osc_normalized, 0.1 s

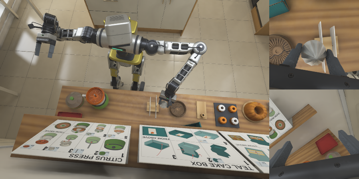R 308 -385 488, 94 2 -33, -9 -94 -32, 110. L 345 403 156, 38 -6 -92, -15 -99 0, 56. Base. Camera 627 251 1222, -31 -8 -95, -24 97 0

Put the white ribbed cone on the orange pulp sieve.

[0.000, 0.000, 0.000, 0.000, 0.000, 0.000, -1.00, 0.033, -0.136, 0.039, 0.003, -0.001, -0.092, 0.16, 0.000, 0.000, 0.000]
